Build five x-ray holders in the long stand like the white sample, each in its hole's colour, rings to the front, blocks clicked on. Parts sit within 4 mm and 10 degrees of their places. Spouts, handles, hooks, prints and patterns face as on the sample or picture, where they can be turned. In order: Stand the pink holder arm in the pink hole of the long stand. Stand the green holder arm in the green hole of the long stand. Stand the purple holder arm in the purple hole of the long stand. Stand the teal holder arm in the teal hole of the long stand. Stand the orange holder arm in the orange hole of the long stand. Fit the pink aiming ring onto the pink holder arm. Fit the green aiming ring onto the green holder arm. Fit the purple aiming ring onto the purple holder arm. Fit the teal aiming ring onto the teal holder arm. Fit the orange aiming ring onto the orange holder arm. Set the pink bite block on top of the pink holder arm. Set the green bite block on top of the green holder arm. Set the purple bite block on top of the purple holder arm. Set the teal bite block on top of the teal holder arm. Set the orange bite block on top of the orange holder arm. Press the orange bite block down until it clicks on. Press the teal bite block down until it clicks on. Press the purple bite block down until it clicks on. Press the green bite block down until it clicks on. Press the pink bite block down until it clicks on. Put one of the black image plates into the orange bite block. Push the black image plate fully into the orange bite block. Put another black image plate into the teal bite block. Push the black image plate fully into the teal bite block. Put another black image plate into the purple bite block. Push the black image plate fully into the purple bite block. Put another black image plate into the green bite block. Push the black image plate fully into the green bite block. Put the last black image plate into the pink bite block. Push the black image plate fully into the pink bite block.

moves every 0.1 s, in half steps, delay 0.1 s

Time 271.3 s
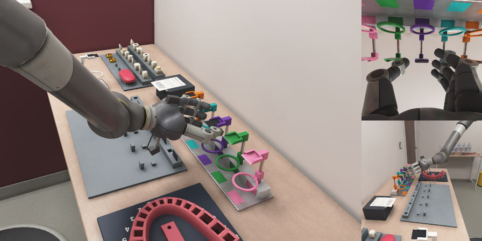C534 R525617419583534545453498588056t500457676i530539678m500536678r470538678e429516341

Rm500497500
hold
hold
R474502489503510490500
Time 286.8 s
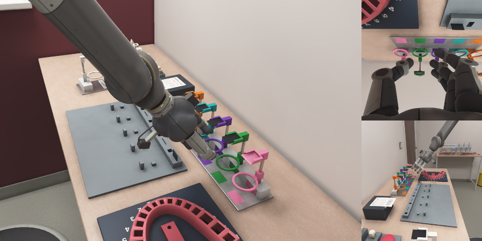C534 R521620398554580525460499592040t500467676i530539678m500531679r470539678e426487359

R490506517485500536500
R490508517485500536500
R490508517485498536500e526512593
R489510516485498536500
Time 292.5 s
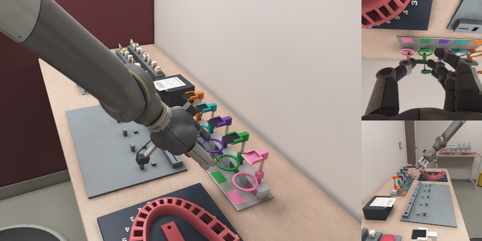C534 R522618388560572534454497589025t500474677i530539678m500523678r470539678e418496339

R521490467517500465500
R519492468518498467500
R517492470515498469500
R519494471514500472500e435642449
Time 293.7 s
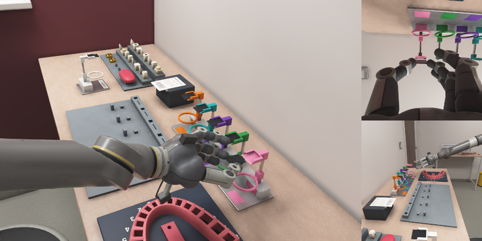C534 R533616379582535545452498588025t500474677i530539678m500523678r470539678e393554310

R500502500500502500500
R504504502500504500500
R511508504499506498500
R515508506
R516504508
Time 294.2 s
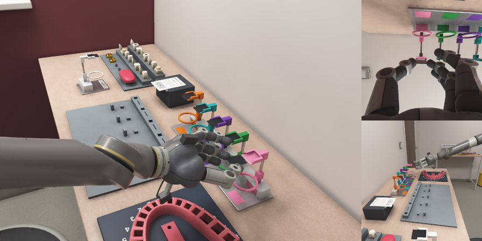C534 R534617379583535543455499589025t500474677i530539678m500523678r470538678e395553310

R517500510
R518500511
R519498508
R518498507
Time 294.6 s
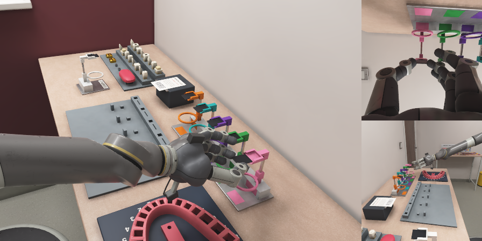C534 R538617381584535542455499589025t500474677i530539678m500523678r470539678e399553312

R517500510
R519502508
R512500506
hold
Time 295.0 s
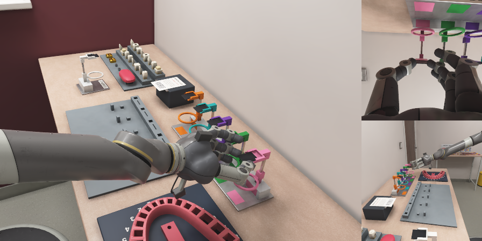C534 R542617383584535542455499589025t500474676i530539678m500523678r470539678e403553315

R500500500
hold
Rt500491500m500507500
Rt500483499m500512500
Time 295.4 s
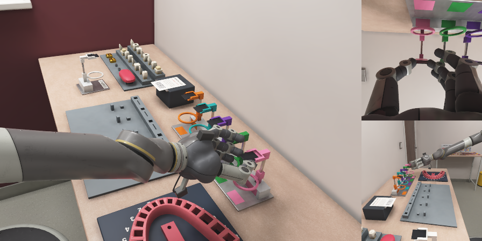C534 R543617384584535542455499589025t500474676i530539678m500523678r470539678e403553315

Rt500478498m500515500
Rt500487499m500511500
Rt500501500m500501500
Rt500509501m500495500
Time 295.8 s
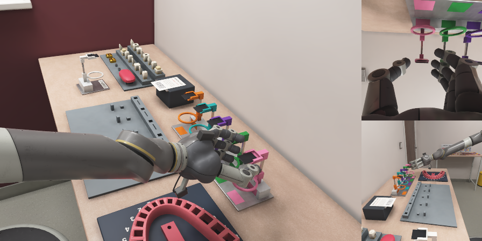C534 R543617383584535542455499589056t500457675i530539678m500536678r470539678e403553315

Rt500510501
Rt500507500m500496500
hold
hold
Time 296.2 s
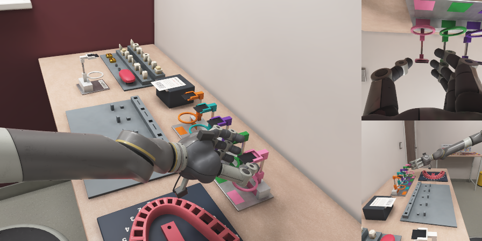C534 R543617383584535542455499589044t500465676i530539678m500532678r470539678e403553315

R473502487503508490500
R454504475507516482500e428564474
R466500461505512486500
R497498455
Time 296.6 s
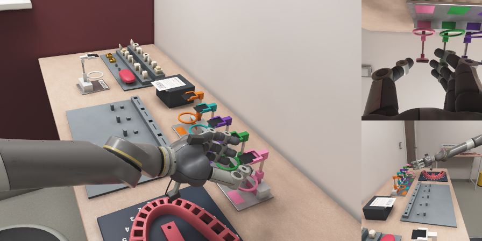C534 R539618382587530539459500591041t500467676i530539678m500531678r470539678e396559312

R520500470
R527502490
R525500504
R520498510
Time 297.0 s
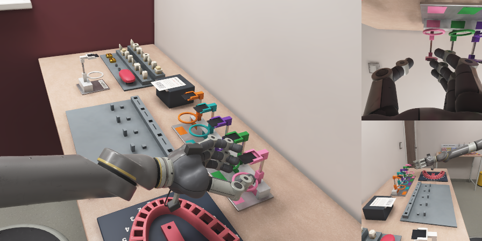C534 R540618374589526537462500592040t500467676i530539678m500531678r470539678e393565312

R512500509
hold
Rm500501501
hold
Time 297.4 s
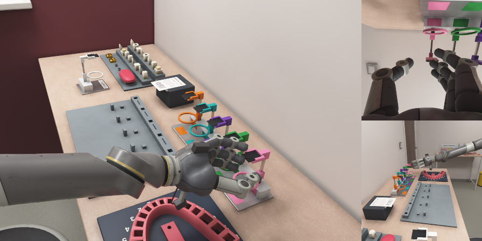C534 R543617376589526537462500593040t500467676i530539678m500530678r470539678e396565313

R496498498
R470486487
R442472476
R428452466
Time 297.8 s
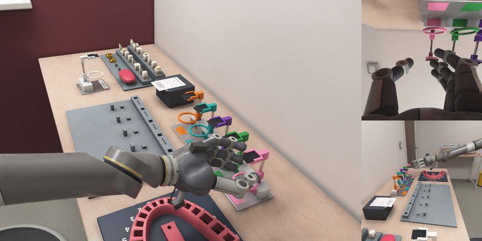C534 R540617375589526537462500593041t500467676i530539678m500531679r470539678e394563312

R425438466m500499499
R432438468
R444446475
R469468485
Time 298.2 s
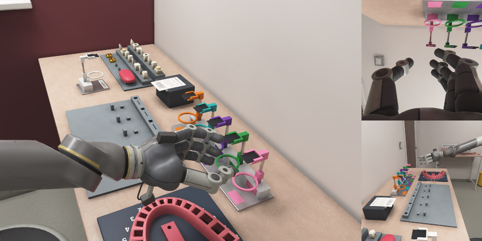C534 R525605367590526536463500593040t500467676i530539678m500530678r470539678e379550304

R492490496
hold
hold
hold
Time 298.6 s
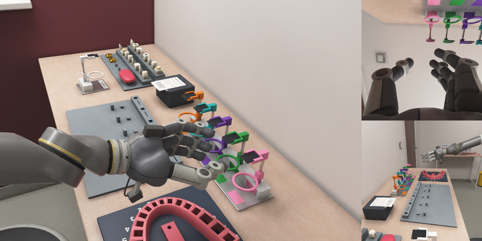C534 R521601365589526537462500593040t500467676i530539678m500530678r470539678e374547302

hold
hold
hold
R498498501
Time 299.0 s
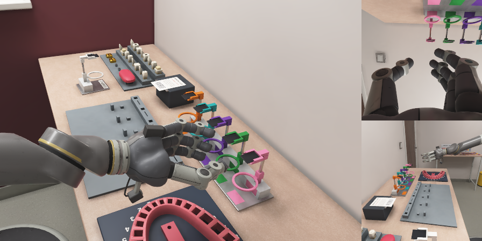C534 R521601365589526537462500593040t500467676i530539678m500530678r470539678e374547302

hold
R500500500
hold
hold
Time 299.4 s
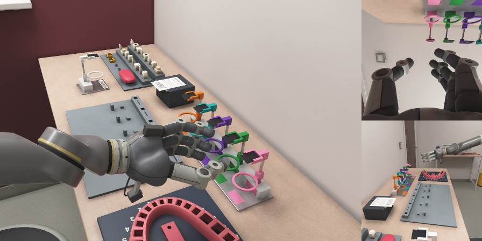C534 R520601365589526537462500593040t500467676i530539678m500530678r470539678e374547302

hold
hold
hold
hold
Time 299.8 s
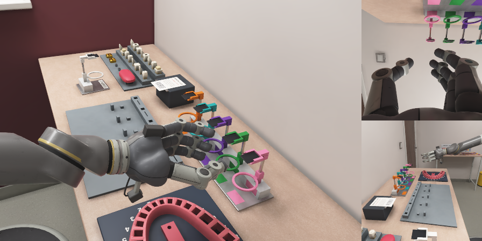C534 R521601365589526537462500593040t500467676i530539678m500530678r470539678e374547302

hold
hold
hold
hold
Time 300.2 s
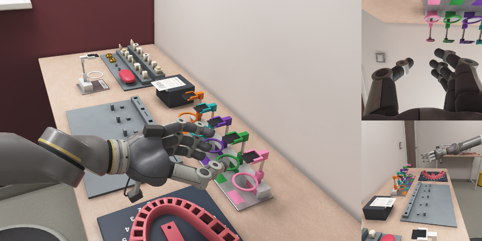C534 R521601365589526537462500593040t500467676i530539678m500530678r470539678e374547302

done
